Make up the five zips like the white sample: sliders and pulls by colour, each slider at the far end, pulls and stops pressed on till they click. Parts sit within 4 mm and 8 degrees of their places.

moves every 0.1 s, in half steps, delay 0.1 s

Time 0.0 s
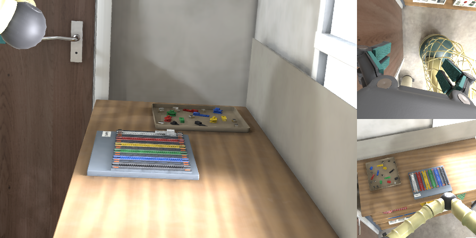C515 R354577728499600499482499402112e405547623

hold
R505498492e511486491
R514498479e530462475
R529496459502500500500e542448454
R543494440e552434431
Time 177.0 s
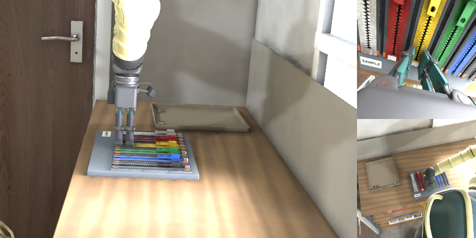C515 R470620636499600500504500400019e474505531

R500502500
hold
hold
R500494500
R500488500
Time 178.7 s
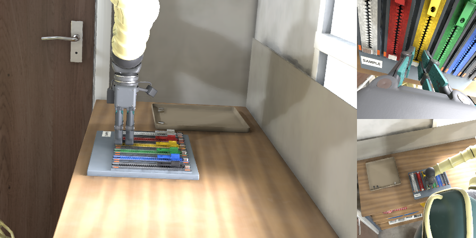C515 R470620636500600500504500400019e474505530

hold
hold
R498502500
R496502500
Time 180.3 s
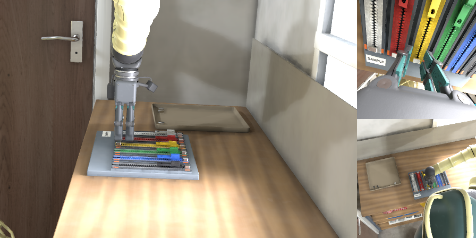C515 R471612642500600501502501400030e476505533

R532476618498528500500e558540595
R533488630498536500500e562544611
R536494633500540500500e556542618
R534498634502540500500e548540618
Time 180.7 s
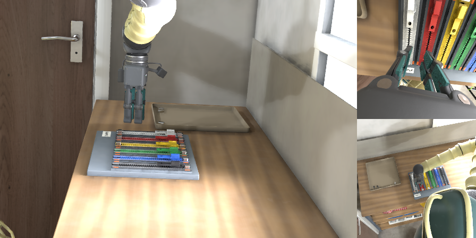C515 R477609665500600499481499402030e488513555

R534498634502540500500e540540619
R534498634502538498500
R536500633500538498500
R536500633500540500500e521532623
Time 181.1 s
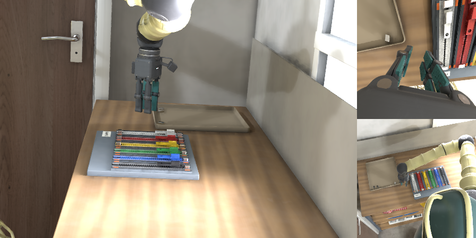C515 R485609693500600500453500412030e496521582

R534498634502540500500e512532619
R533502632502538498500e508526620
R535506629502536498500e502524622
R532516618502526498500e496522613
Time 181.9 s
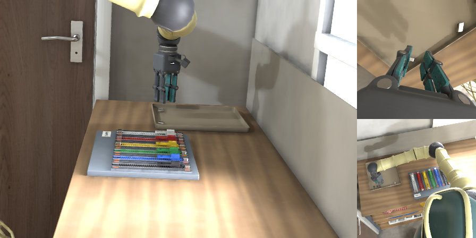C515 R497615741499600499423499437030e496531625

hold
hold
R500500498
hold
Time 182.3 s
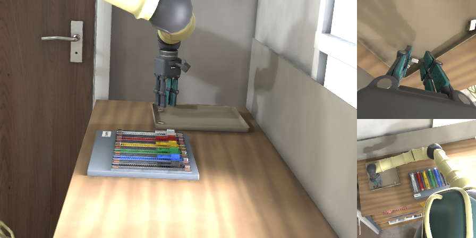C515 R498617742500600500423500436030e496531626

hold
hold
R500500498
hold
hold
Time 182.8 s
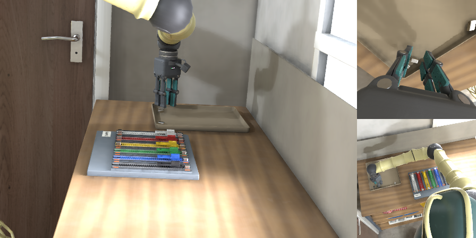C515 R498618742500600500423500436030e496531625

hold
R502510498
R502520496
R500524498
R500522500
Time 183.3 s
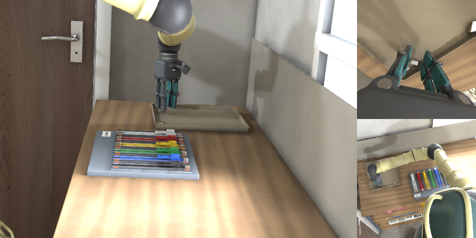C515 R498620741500600500423500436030e495533625

R500516500
R500510500
hold
R498502500
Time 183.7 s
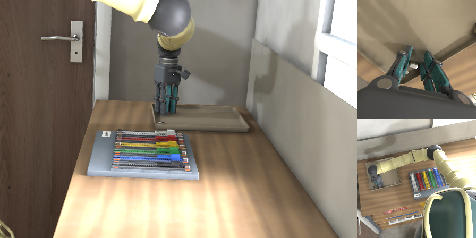C515 R498624741500600500423500436030e495534626

R498500502500500500470
hold
hold
hold
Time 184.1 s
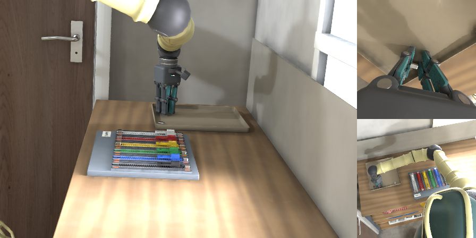C515 R498624741500600500423500436019e495534626

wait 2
R500478498e501496494
R497456494500498500500e507486485
R493444470500496500500e513474463
R487444441500492500500e517468436
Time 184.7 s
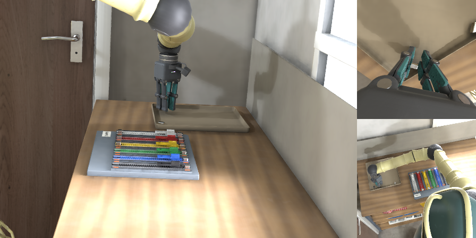C515 R498618740500600500424500436019e496531622

R482454407500482500500e514468406
R474472380498472500500e508472385
R470488366498468502500e499476374
R470496364498466502500e493472372
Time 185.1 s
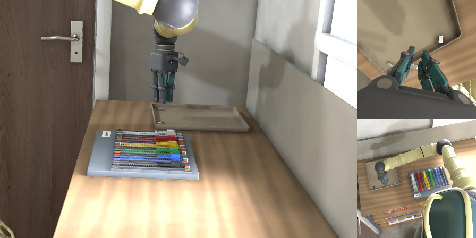C515 R493609719501600501434501425019e498525598

R470500364498464502500e485472375
R470500364498464502500e479470375
R470500364498466500500e473466376
R470500364498466500500e465466377
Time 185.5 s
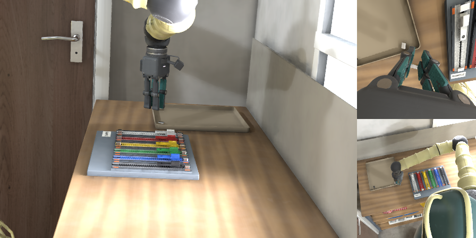C515 R487609690501600501456501410019e494518571

R470502362498466502500e457462377
R470500364498464502500e450462380
R470502364498464500500
R470502366498466500500
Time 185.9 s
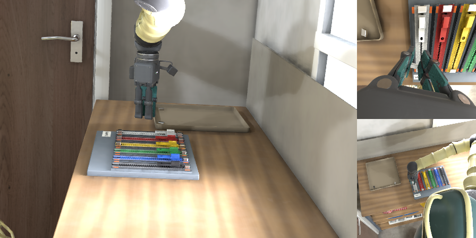C515 R480609657500600501484501401019e483509544

R471504368498468500500
R471508372498472500500
R475516390500482500500
R480522411
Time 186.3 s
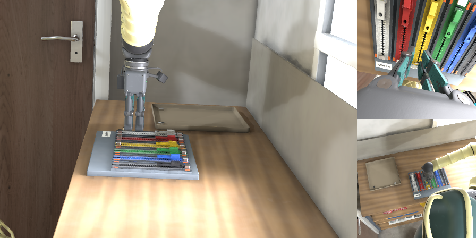C515 R475610632501600500503500400019e469499523

R487526445498498502500
R494528472
R499518490
hold
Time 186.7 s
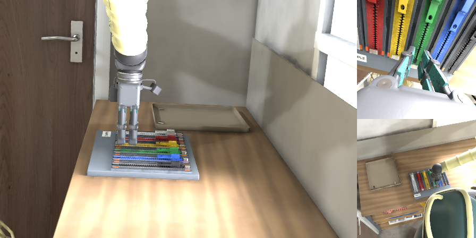C515 R473616622500600500504500400019e465497519

hold
R498498502
hold
hold
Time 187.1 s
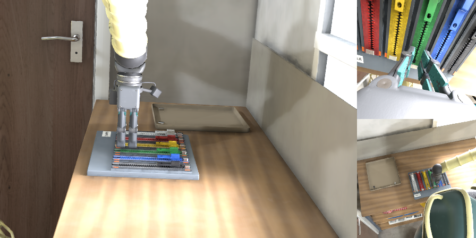C515 R473616622500600500504500400019e465497519

hold
R498498504
hold
hold
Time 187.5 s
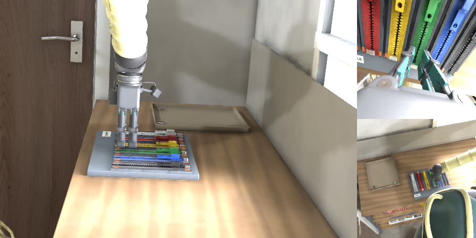C515 R473616622500600500504500400019e465497519

R500500500
hold
R500502500
R500508500
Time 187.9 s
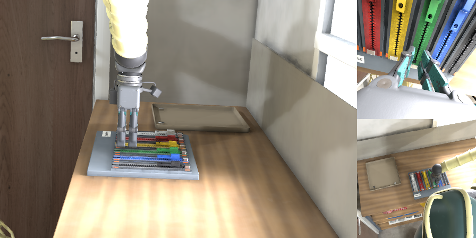C515 R473617622500600500504500400019e465497519

R500512500
R498514500
R498514500
R500514500
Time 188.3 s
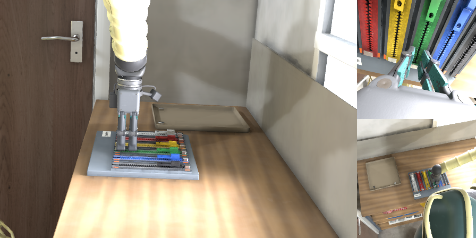C515 R473619622500600500504500400019e466498520

R500510500
R498510500
R498508500
R498506500
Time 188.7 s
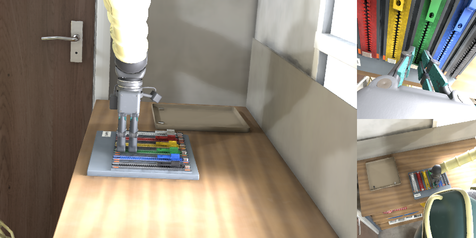C515 R473620622499600500504500400019e466498520

R498504500
R496504500
R494504501
hold
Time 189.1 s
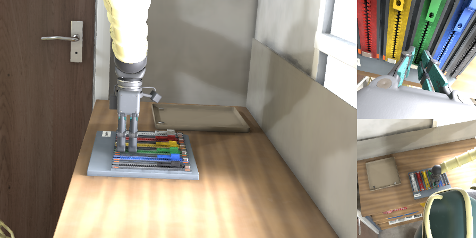C515 R473620622500600500504500400019e466498520

hold
R494504501500500500514
R494504501500500500511
hold
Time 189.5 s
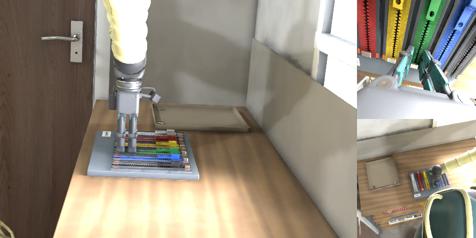C515 R472620622500600500504500400030e466499520

hold
R500492502
R500474504
R506458522500502500500
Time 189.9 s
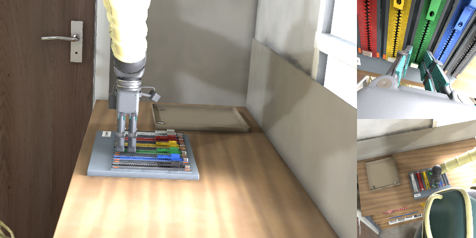C515 R473616622500600500504500400030e466498520

R514454549500504500500e515510517
R525462580500508500491
R533476604500514500500
R540486621500520500500
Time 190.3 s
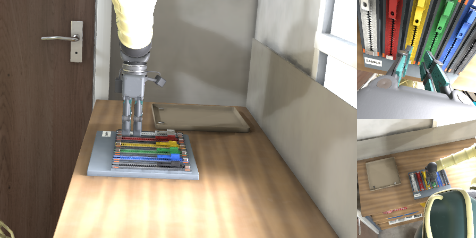C515 R477610638500600500498500400030e473502529

R541494625500522500500
R539496625500520498500e563542605
R539498623500520498500e555542606
R539500623502520500500e547540608
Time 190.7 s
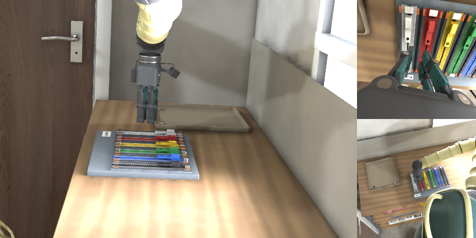C515 R486609664500600499482499402021e487511552

R541500625502522500500
R539502623502520498500
R538506621500518498500e532530612
R533516608500514498500e523532602
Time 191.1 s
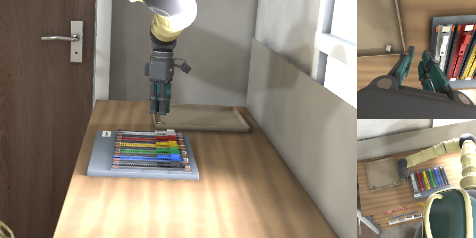C515 R495610691499600500468499405021e496518576

R528526588502508498500e513528583
R519532559e505524558
R509532529
R501526510
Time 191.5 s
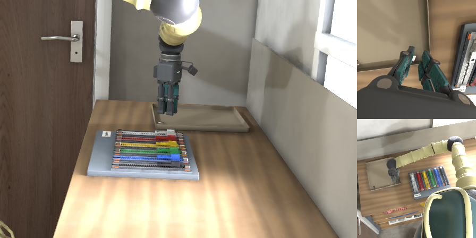C515 R499617705500600500464500407021e497523590

hold
R500502500500500500500
hold
hold
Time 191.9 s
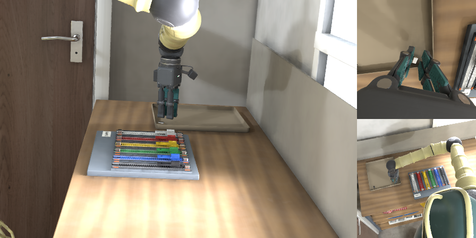C515 R499618705500600500464500407021e497524591

R500508498500502500500
R500520498
R500524500500502500500
R500520500
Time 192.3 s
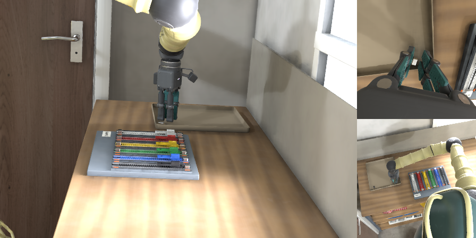C515 R500622705500600500463500407021e497525592

R500514500
R498510500
hold
hold
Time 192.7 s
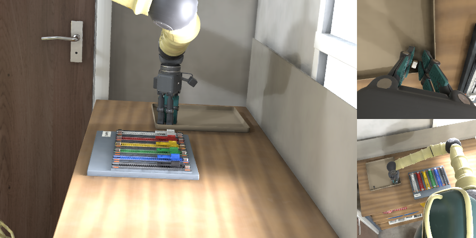C515 R500623705500600500463500407021e497526592

R500500500500500500479
hold
hold
hold
